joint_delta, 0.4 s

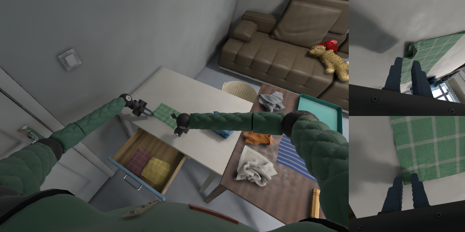R joints 56 25 -102 92 -138 61 24, 669 18 783, 23 7 -97, 85 -50 16, 16. L joints 30 37 -48 71 93 -58 -126, 793 250 794, 9 -68 -73, 75 -43 50, 17. Torso joints 938. Base. Head 6 53. Camera 139 11 1687, 59 6 -81, 10 -100 0

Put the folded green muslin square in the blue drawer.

R503517540520562515533505 L501541476585422520695507 B500500500
